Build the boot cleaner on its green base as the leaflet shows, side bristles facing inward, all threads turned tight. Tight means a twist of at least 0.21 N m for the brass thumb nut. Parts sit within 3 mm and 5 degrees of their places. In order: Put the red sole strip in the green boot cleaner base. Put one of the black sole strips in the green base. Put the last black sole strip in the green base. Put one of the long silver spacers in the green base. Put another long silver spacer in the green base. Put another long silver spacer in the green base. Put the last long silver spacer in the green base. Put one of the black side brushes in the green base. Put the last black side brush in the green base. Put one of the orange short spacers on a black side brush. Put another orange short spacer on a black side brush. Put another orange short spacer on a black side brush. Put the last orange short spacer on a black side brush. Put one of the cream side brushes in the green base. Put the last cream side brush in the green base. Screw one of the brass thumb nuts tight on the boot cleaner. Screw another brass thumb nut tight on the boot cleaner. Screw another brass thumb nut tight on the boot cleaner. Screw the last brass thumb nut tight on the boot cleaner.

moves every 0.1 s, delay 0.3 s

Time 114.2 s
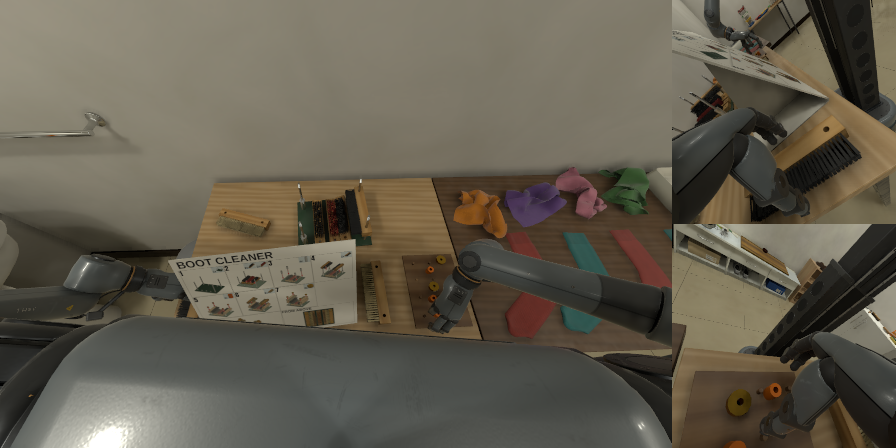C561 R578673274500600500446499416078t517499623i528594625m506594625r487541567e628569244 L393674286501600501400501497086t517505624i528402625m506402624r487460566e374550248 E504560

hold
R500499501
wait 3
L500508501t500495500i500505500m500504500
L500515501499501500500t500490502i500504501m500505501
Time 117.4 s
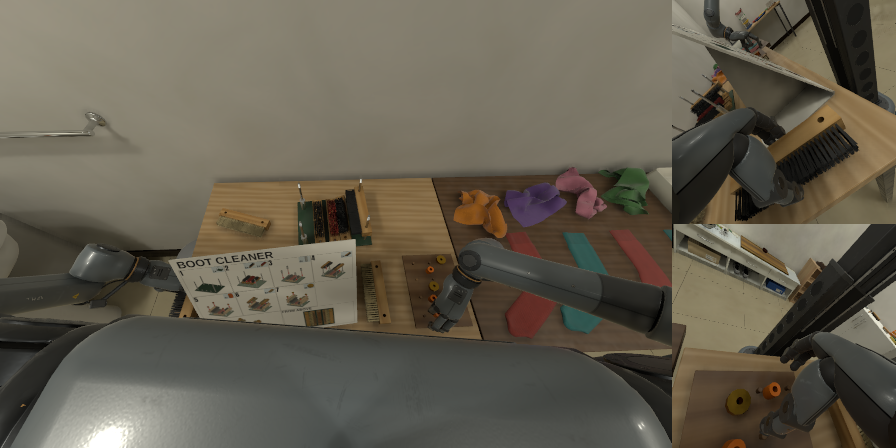C561 R578673275500600500446500416078t517499623i528594625m506594625r487541567e628568245 L392672294501600501400501500059t516491624i527415625m506415624r487460560e375552251 E504560

L511480533500517502500e506502524
L516483524500518502500
L519486517501519502500t505462492r500499499
R500501499 L521488513501519501500
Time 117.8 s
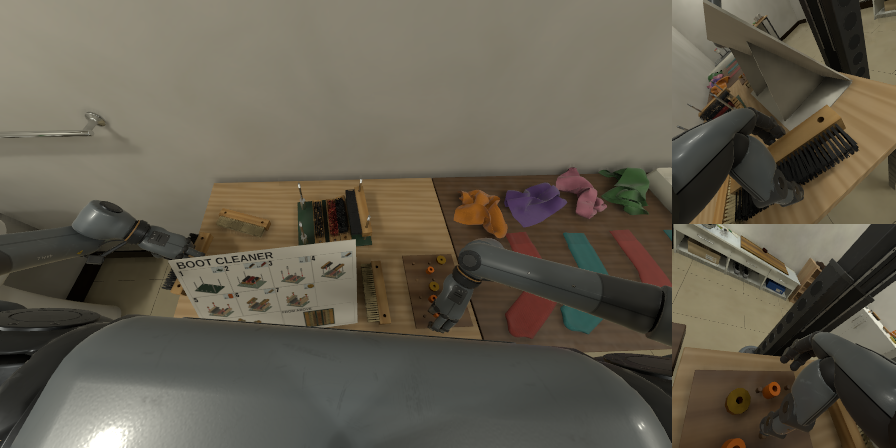C561 R578673275500600500446500416078t517499623i528594625m506594625r487541567e628568244 L392662313501600501401501516059t516491624i527415625m506415624r487460558e377554259 E504560

L521488511501518501500
L522489509500518502500
L522490509501519502500
L522490509501519502500
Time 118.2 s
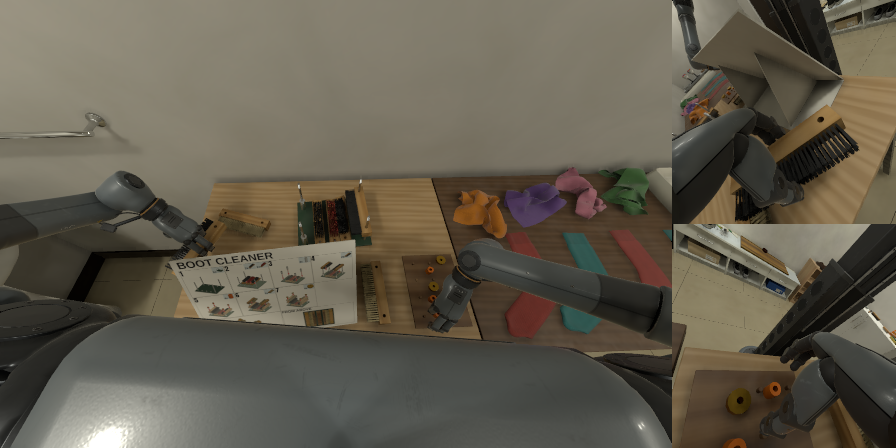C561 R578673275500600500446499416078t517499623i528594625m506594625r487541567e627569244 L399656321498600502410498543059t516491624i527415625m506415624r487458557e379555266 E504560

L522489508501518501500
L522489508501518501500
L522490508501518501500
L521490509501518501500
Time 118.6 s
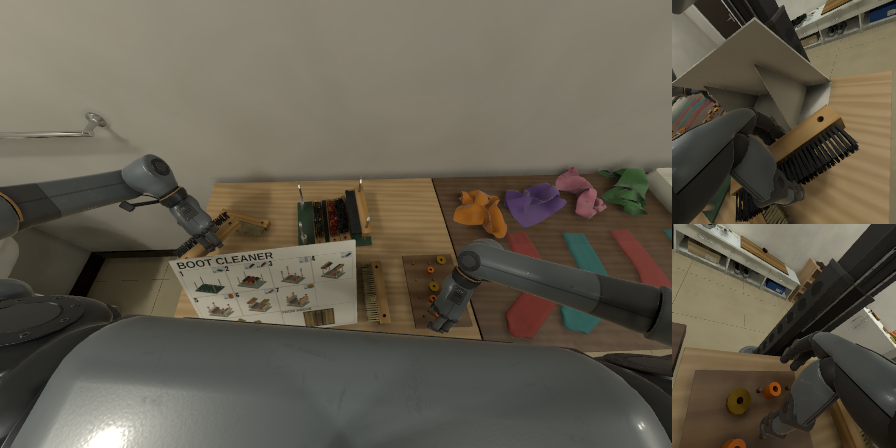C561 R578673275500600500446500416078t517499623i528594625m506594625r487541567e627569244 L408652325496600504425494566059t517491624i527415625m506415624r487458557e381555272 E504560

L522490508501518501500
L522489509502519501500
L522489508502519501500
L522489508502518501500
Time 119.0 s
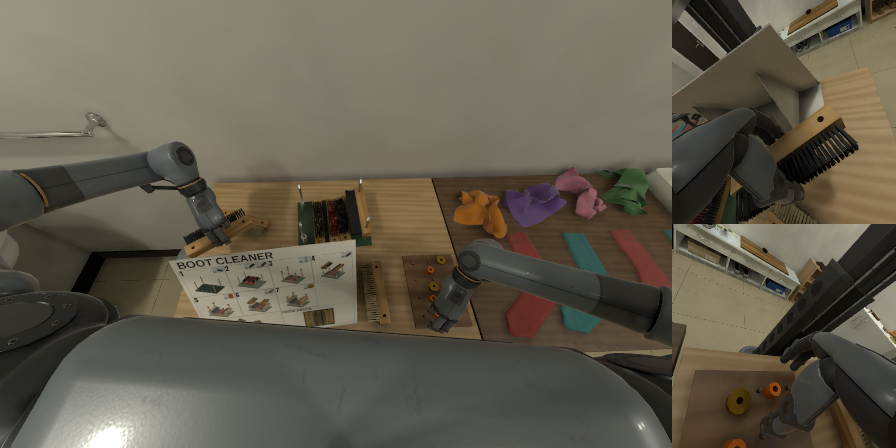C561 R578673275500600500446500416078t517499623i528594625m506594625r487541567e628569244 L418648329496600508446492584059t517491624i527415625m506415624r487458557e384556278 E504560

L521490508502518501500
L522490509501518500500
L521490509501518500500
L521489509502518500500
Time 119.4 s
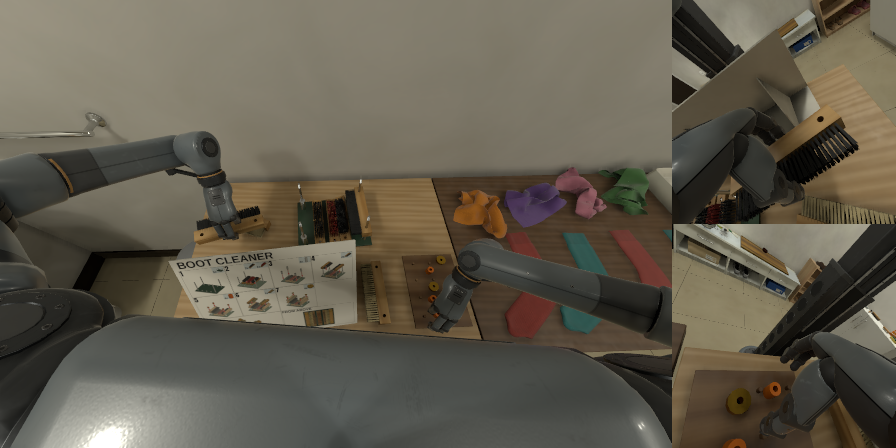C561 R578673275500600500446500416078t517499623i528594625m506594625r487541567e627569244 L427643332497599512472488595059t517491624i527415625m506415624r487458557e387556284 E504560

L522489508502519500500
L522489508502519500500
L521489508502518500500
L521489509502518499500
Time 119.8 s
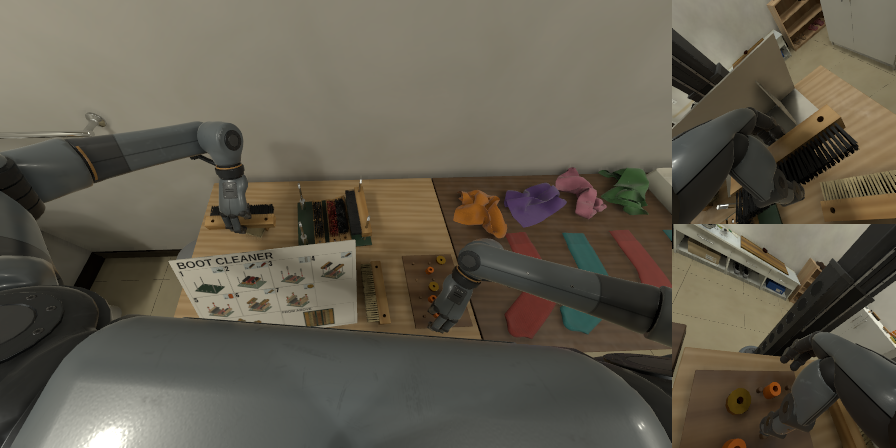C561 R578673275500600500446500416078t517499623i528594625m506594625r487541567e627569244 L436639336501599515499485599059t517491624i527415625m506415624r487458557e392556290 E504560

L521490508502519499500
L521490508502519499500
L521489508502518499500
L522489509502518499500
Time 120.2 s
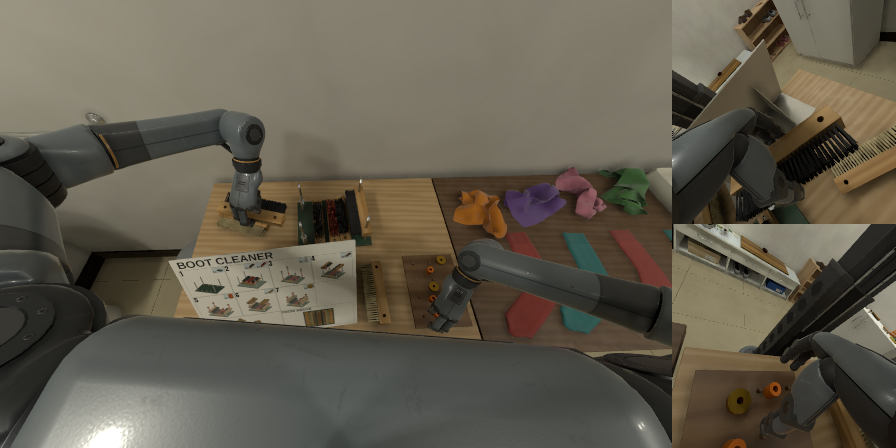C561 R578673275500600500446500416078t517499623i528594625m506594625r487541567e627569244 L446635340506598517526482595059t517491624i527415625m506415624r487458557e397555296 E504560

L521490509501518499500
L521490509501519499500
L521489509502519499500
L521489509502518499500
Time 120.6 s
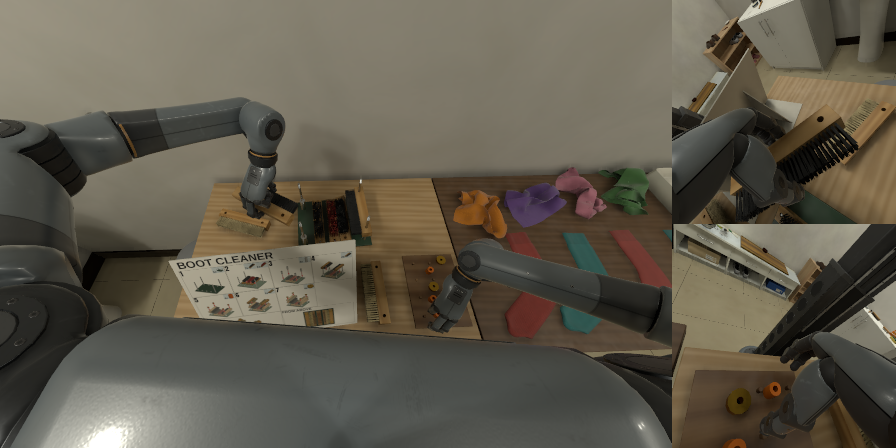C561 R578673275500600500446500416078t517499623i528594625m506594625r487541567e627569244 L455631343512598518551478583059t517491624i527415625m506415624r487458557e402554301 E504560

L521490508501518499500
L520491508501518499500
L520493509500518499500
L519497509499519500500
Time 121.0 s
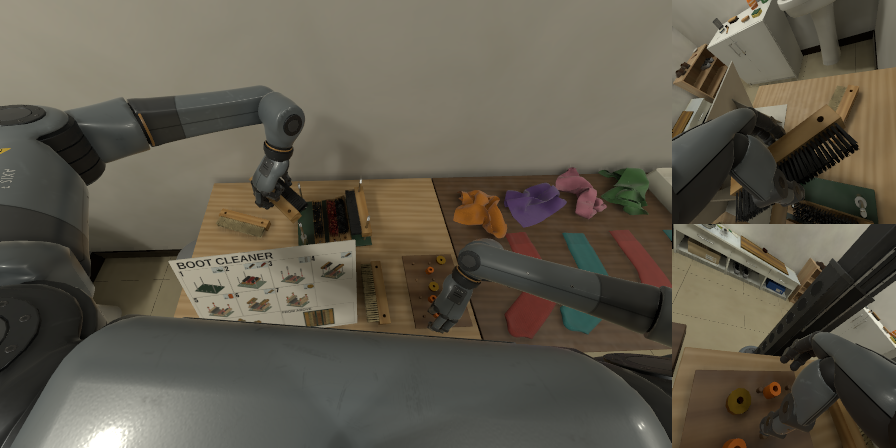C561 R578673275500600500446500416078t517499623i528594625m506594625r487541567e627569244 L464627347519597516572475565059t517491624i527415625m506415624r487458557e408552306 E504560

L518502508499519502500
L516508506499518505500
L513515505498516508500
L509523503497514510500
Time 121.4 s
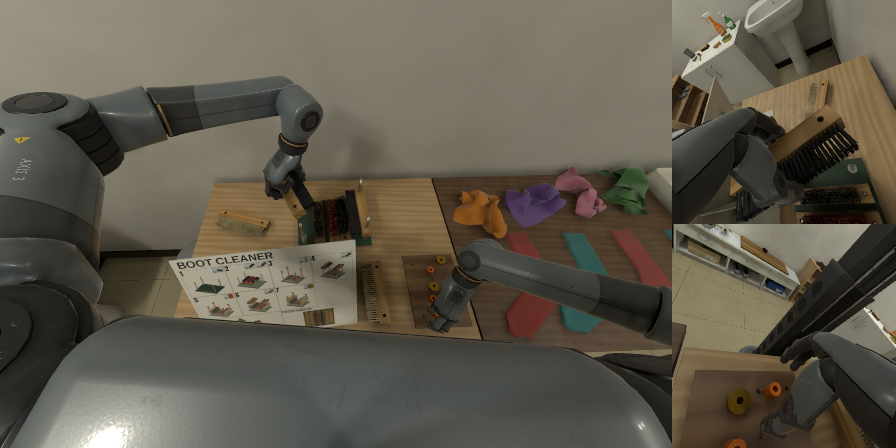C561 R578673275500600500446500416078t517499623i528594625m506594625r487541567e627569244 L473624351524597510587475543059t517491624i527415625m506415624r487458557e415551310 E504560

L505526502498512511500
L503525501499509510500
L501519500499506508500
L500512499500504505500
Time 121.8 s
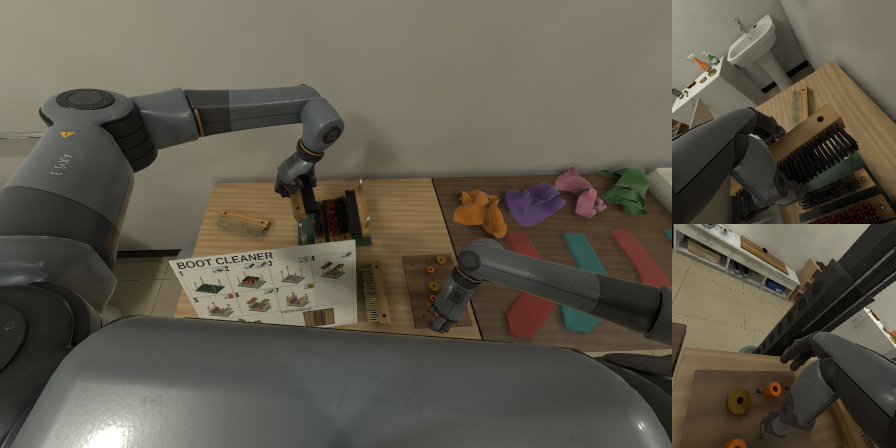C561 R577673275500600500446500416078t517499623i528594625m506594625r487541567e627569244 L478631353515599502597485521059t517491624i527415625m506415624r487458557e425553314 E504560

L500505499500502502500
hold
hold
L500503499
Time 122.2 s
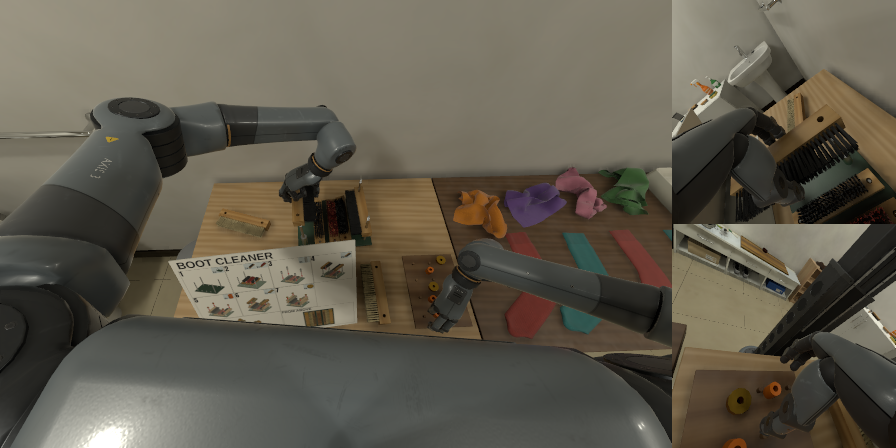C561 R577673275500600500446499416078t517499623i528594625m506594625r487541567e627569244 L479640352503600499599497510059t517491624i527415625m506415624r487458557e433557315 E504560

L500507499
L500508499
L501507499
L500504499
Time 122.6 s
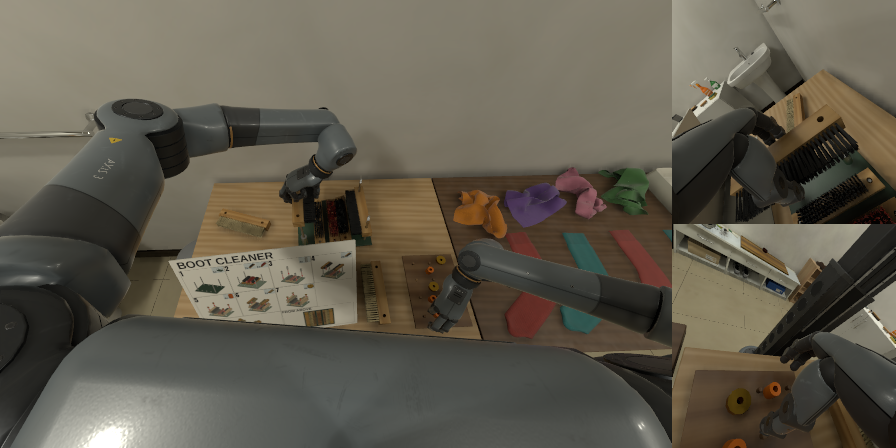C561 R578673275500600500446500416078t517499623i528594625m506594625r487541567e627569244 L479641352503600499599498510059t517491624i527415625m506415624r487458557e434557316 E504560

hold
hold
hold
L500501500
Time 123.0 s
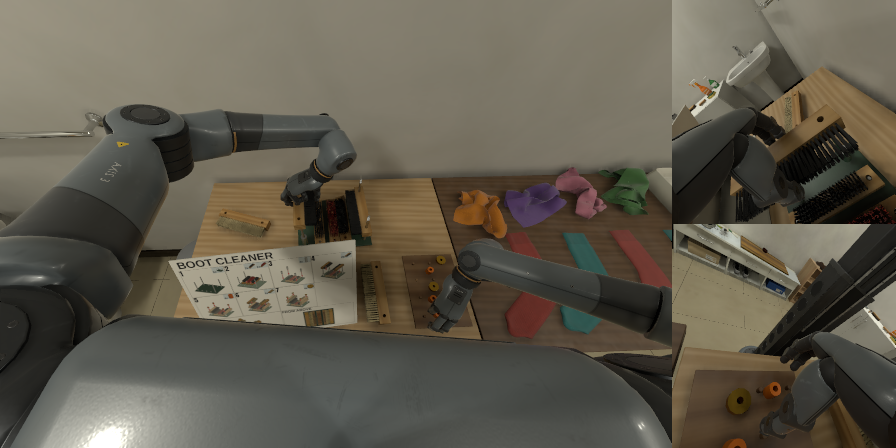C561 R578673275500600500446499416078t517499623i528594625m506594625r487541567e627569244 L479644352503600499599497510059t517491624i527415625m506415624r487458557e435559315 E504560

L500504500
L500510499
L500514499
L500510500501500500500
hold
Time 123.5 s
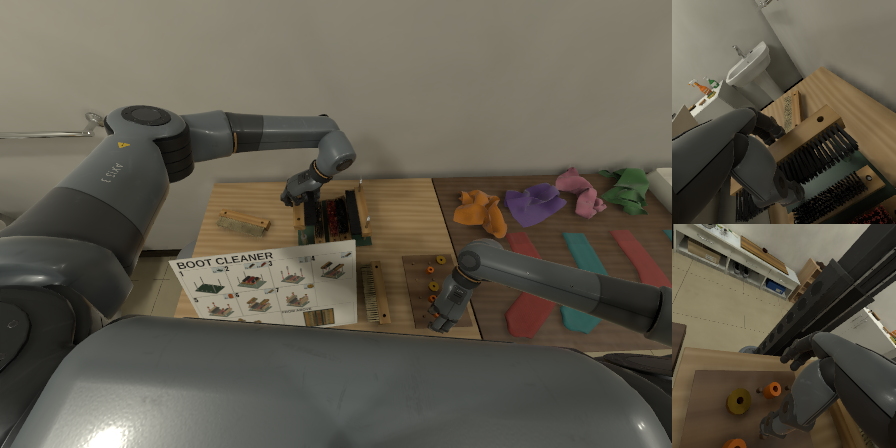C561 R578673275500600500446499416078t517499623i528594625m506594625r487541567e627569244 L479645352503600499599497510059t517491624i527415625m506415624r487458557e435560315 E504560

hold
hold
hold
L500504500
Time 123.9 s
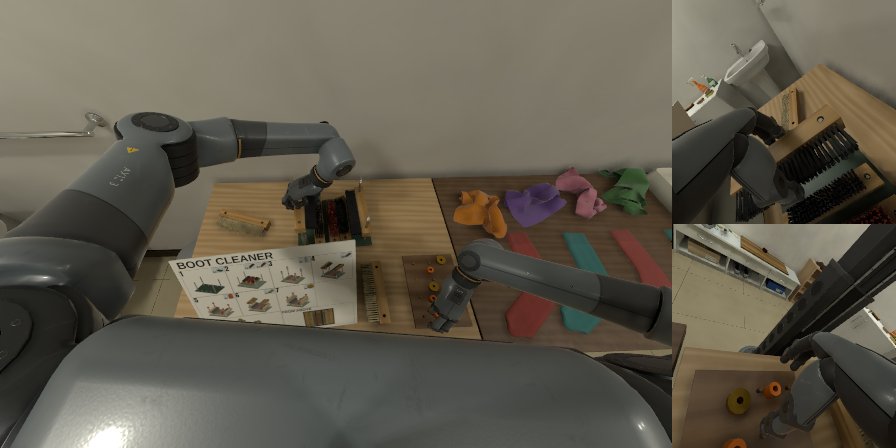C561 R578673275500600500446499416078t517499623i528594625m506594625r487541567e627569244 L479649352503600500599497510059t517491624i527415625m506415624r487458557e436562315 E504560

L500510500
L500519499
L500525500
L501528499
L500525500
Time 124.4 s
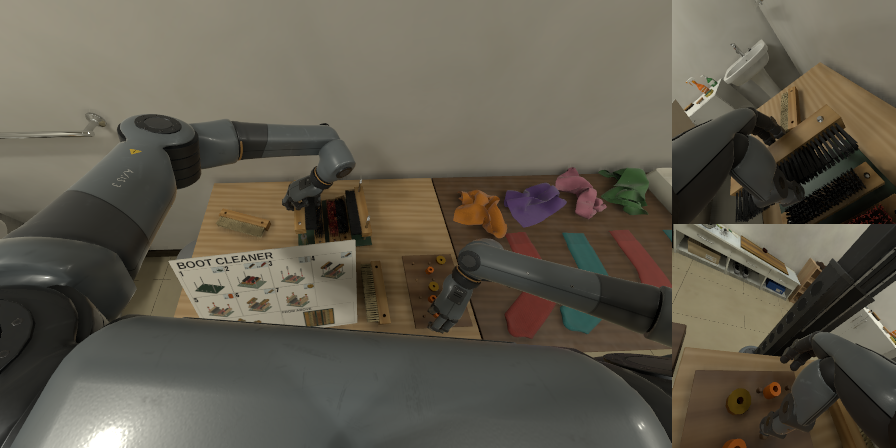C561 R578673275500600500446500416078t517499623i528594625m506594625r487541567e627569244 L479651352503600500599497510059t517491624i527415625m506415624r487458557e437563315 E504560

L500518500
L500511500
L500505499
hold
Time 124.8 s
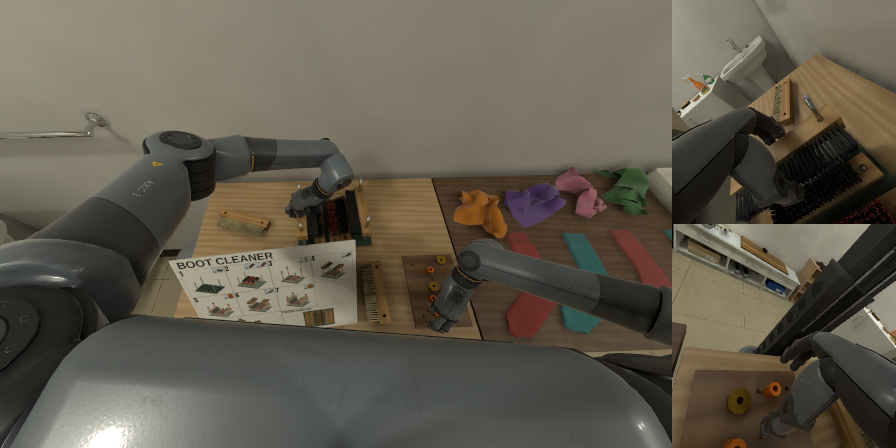C561 R577673275500600500446499416078t517499623i528594625m506594625r487541567e627569244 L479663352503600500599498510059t517491624i527415625m506415624r487458557e441569314 E504560

hold
hold
R500504500t500503500i500497500m500497500
R500508499t500509500i499491500m500492500
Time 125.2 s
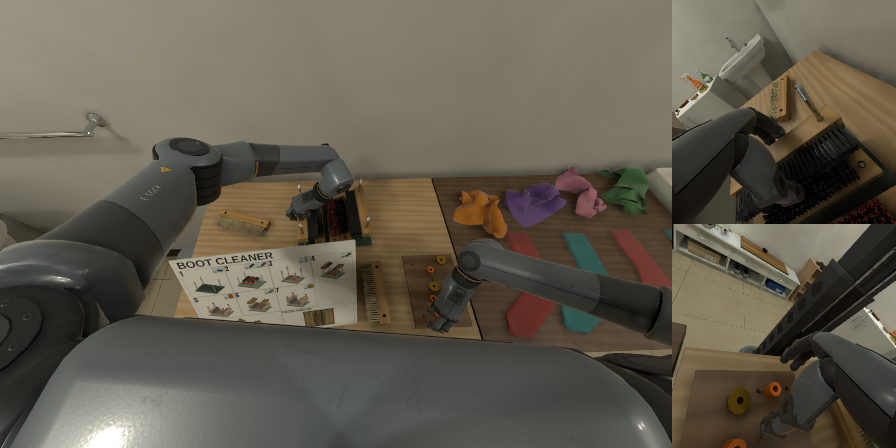C561 R578673275500600500446500416078t517499623i528594625m506594625r487541567e627569244 L479666352503600500599497510059t517491624i527415625m506415624r487458557e442571313 E504560

R500511499t500512500i499488500m500488500
R500511499t500512500i499488500m500488500
R500509500t500511500i499488500m500488500
R499507500t500510500i499488500m500488500
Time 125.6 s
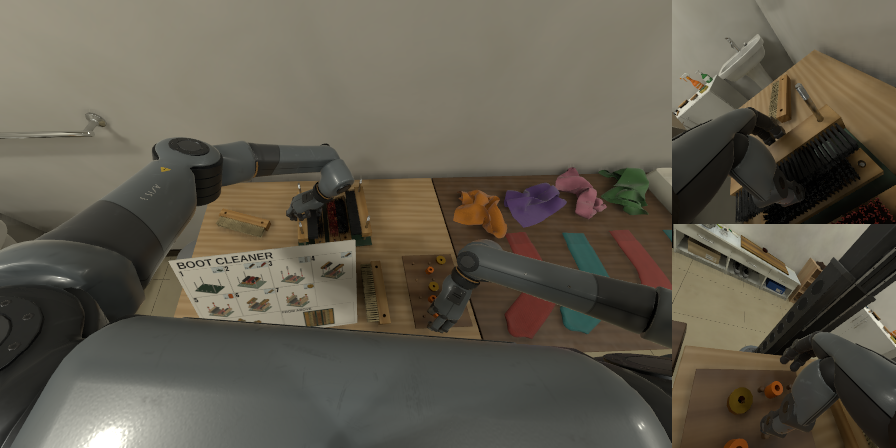C561 R578675274500600499446499416072t517502624i528590625m506591625r487541567e627570244 L479666352503600500599497510059t517491624i527415625m506415624r487458557e442571313 E504560

Rt500509500i500495500m500495500
R500501499t500502500i500496500m500495500
Rt500502500i500498500
Rt500499500i500499500m500499500
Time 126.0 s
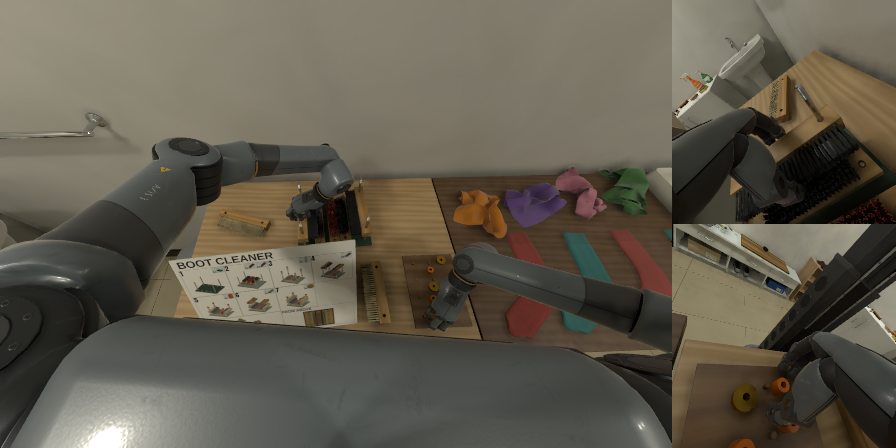C561 R577679274500600500446499416042t517516624i526575625m506576625r487541567e626573245 L479666352503600500599497510059t517491624i527415625m506415624r487458557e442571313 E504560

Rt500507499i500496499m500496499r500500499 L500500500t503470495i499516498m500515497r500499500
Rt500504500i500495500m500495500r500499500 Lt501490500i500505500m500505500
Rt500509500i499490500m500490500 Lt500501500i500499500m500499500r500501500
Rt500510500i499490500m500489500 Lt500501500i500499500r500501500
Rt500511500i500495500m500495500 Lt500501500i500498500m500498500
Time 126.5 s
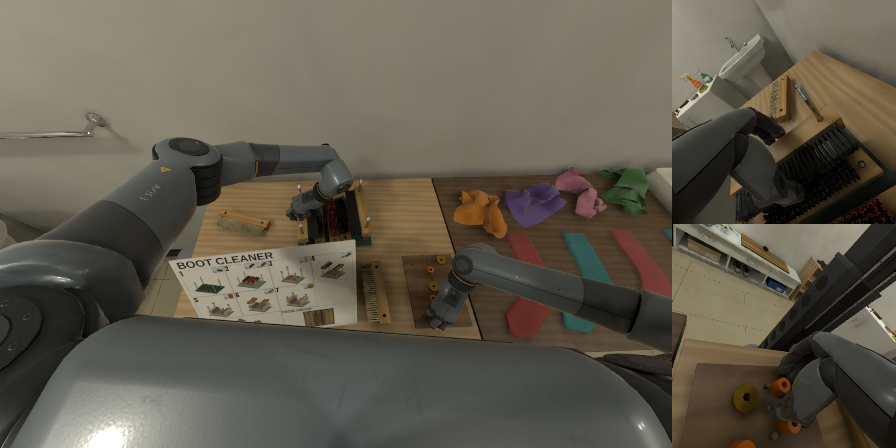C561 R577680274500600500446500416033t517521624i526571625m506571625r487541567e626573245 L479666352503600500599497510060t517491624i527415625m506415624r487458557e442571313 E504560

Rt500506500i500495500m500495500r500501500 Lt500501500i500498500m500498500
Rt501511496i499494498m500495497r500501499 Lt500505500i501494500m500494500r500500502
Rt503523490i499486494m500488493r500500497 Lt500511499i501490500m500490500r500501505
Rt504529487i499484493m500486492r500500497 Lt500511500i501489500m500489500r500501505
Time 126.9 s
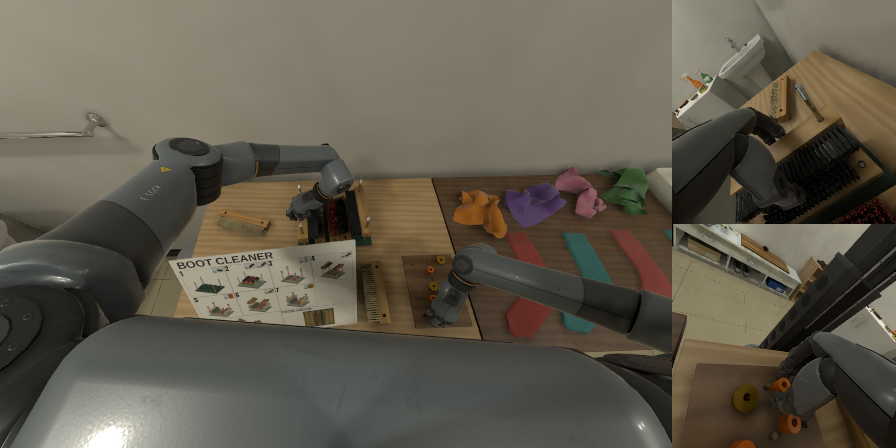C561 R577680274500600500446500416014t517530624i525561625m506560625r487540567e626573245 L479666352503600500599497510064t517494624i527413625m506413625r487458557e442571313 E504560

Rr500500497 Lt500507500i501494500m500494500r500501506
R500500500t505529487i499484494m500485493r500500497 Lt500502500i500499500r500500505
Rt505530486i499484493m500485492r500500497 Lt500499500r500500504
R500499500500501500500t505529486r500500497
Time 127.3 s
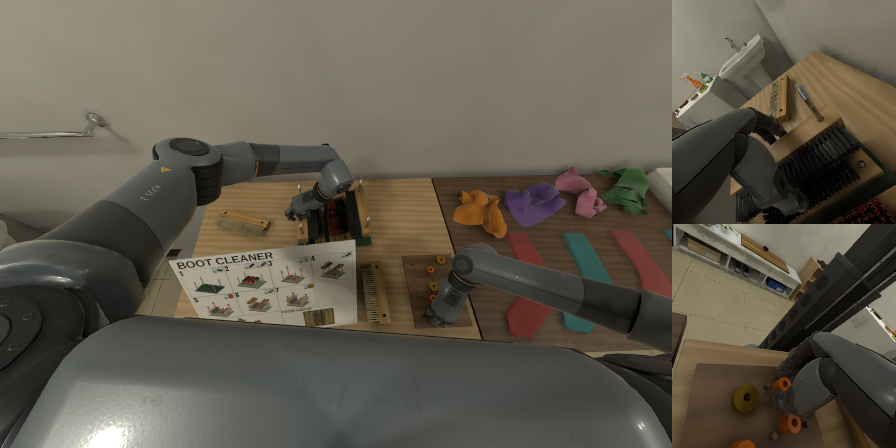C561 R577680274500600500446500416010t516533623i525559624m506559624r487540564e626573245 L479666352503600500599497510083t516503623i528403625m506404625r487459561e442571313 E504560

R500492501500502500500t505527487i499484493m500485492r500500497 L500499500
R498484502500503500500t506526489i499485494m500486493 Lr500500501
R492475510500505500500t506525489r500501497
R485468520500508500500 L499498500
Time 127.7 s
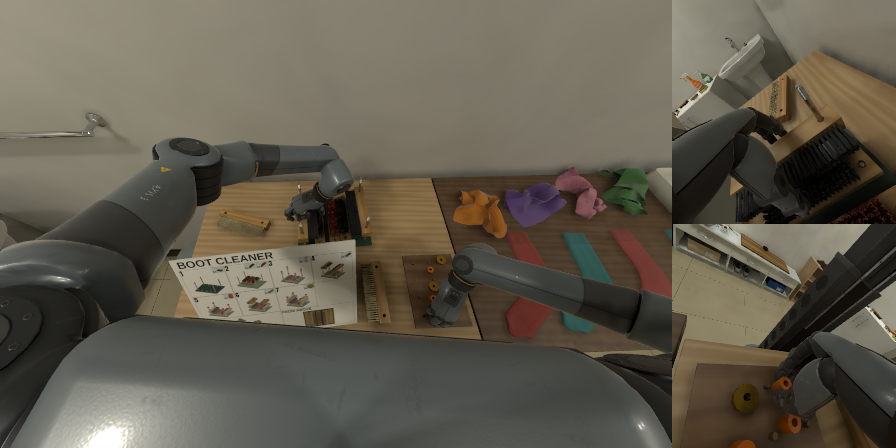C561 R577679274500600500445500416009t515534622i525560624m506559624r487540561e626573245 L479666352503600500599497510086t516505624i528402625m506402625r487460566e442571313 E504560

R477467529499509501500 L499493500500499500500
R472471534499509501500r500501499 L499486500500497500500
R470474538499508501500 L494477500500492499500
R469477539499508501500t505524490m500487494r500501499e492509525 L486470501500487499500
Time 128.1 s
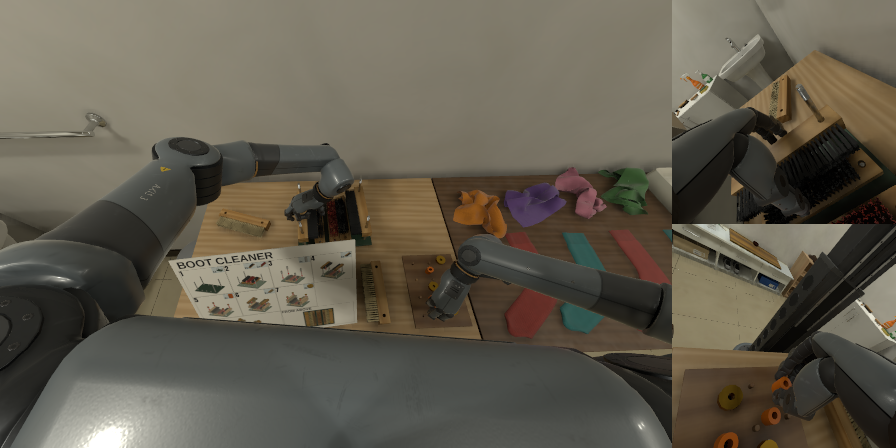C561 R574670279500600500439500421009t516534622i525560624m506559624r487541557e627568245 L479666352503600500599497510086t517505624i528402625m506402625r487460567e442571314 E504560

R469479539500508501500 L477474501500484499500
R468480540500508500500 L470484500500483499500
R468481540500508500500 L466493500500483498500
R468481540500508501500i499486494 L464499500500482498500
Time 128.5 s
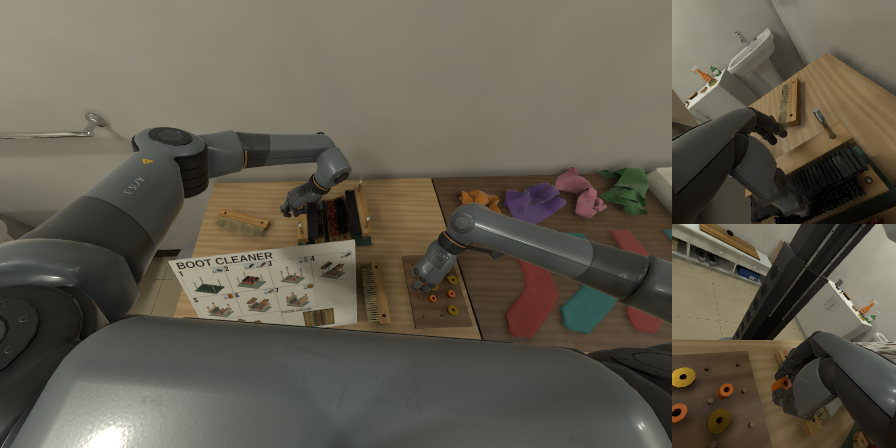C561 R562658294499600498430498429009t516534622i525560624m506559624r487542556e625571254 L476656352503600501598497521086t517505624i528402625m506402625r487460567e436566314 E504560

R468482540500507501500 L463503500500482499500
R468482540500507501500m500488494 L462506500500482499500
R468482540500508501500 L461508500500482498500
R469483539500508501500 L460509500501482498500
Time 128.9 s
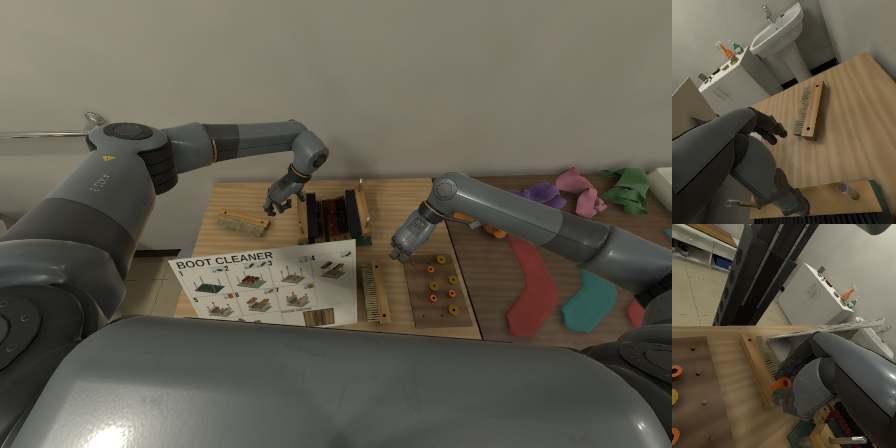C561 R548650312498600498422498438009t517533622i525560624m506559624r486542556e619576266 L463652353505600502589494546086t517505624i528402625m506402625r487460567e425564312 E504560

R472486535500508501500 L460510500501482499500
R476490530500507500500 L462510500501482499500
R484497521501505500500 L462511500501482499500
R491503512501504500500 L464513500501482499500
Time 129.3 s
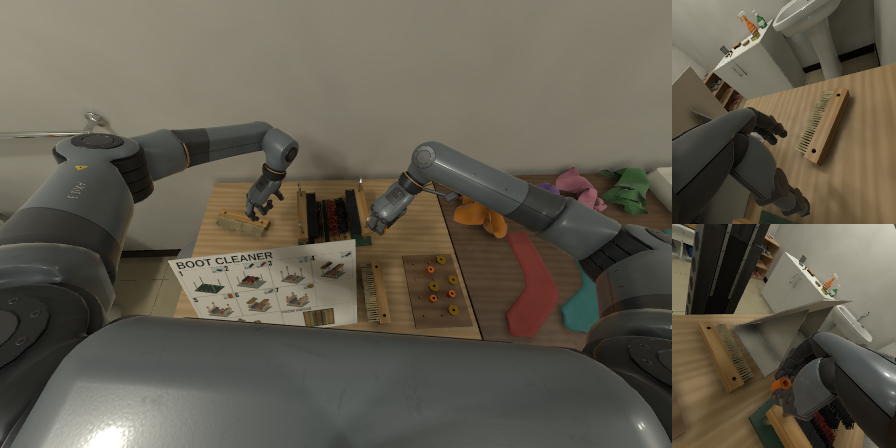C561 R535642329497600498415496447009t517534622i525560624m506559624r486542556e608579279 L446655353507600504573492568086t517505624i528402625m506402625r487460567e416565307 E504560

L465517499501482499500
L467520499501483500500
R500500499 L474524500501485500500
L483525500501488499500
